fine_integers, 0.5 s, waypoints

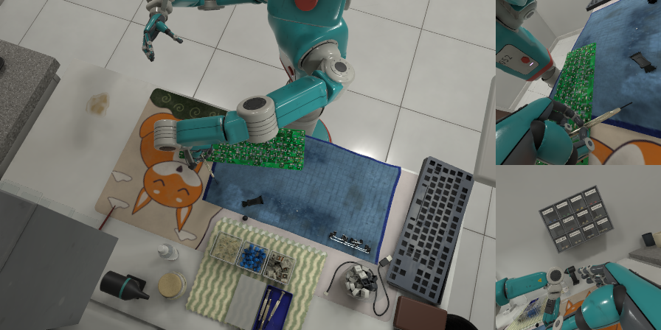R 392 -73 985, -21 97 -12, 96 23 16, 63, tips 10 -8 81, 14 69 82, 3 70 83, -8 70 80, -19 69 68. L 411 158 815, 14 27 -95, 95 23 21, 0, tips 12 -23 72, 12 -35 73, 4 -29 44, -7 -27 40, -14 -27 36. Camera 444 505 1749, -13 -29 -95, -91 42 0
39152,-7309,98455,-10252,-15078,-11111,6340,984,-762,8133,1394,6941,8211,259,6984,8272,-829,7006,8028,-1857,6864,6761,41080,15828,81471,-18549,-24248,-4743,0,1165,-2315,7154,1223,-3508,7282,448,-2893,4394,-702,-2747,3981,-1438,-2657,3610

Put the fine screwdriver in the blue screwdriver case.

39141,-7256,98459,-10264,-15090,-11101,6340,982,-761,8133,1394,6941,8211,259,6984,8273,-830,7005,8029,-1857,6864,6762,44355,25336,84374,-23133,-21640,-6995,40,1265,-2715,7054,1323,-3108,7081,446,-2898,4410,-714,-2752,3988,-1410,-2654,3611
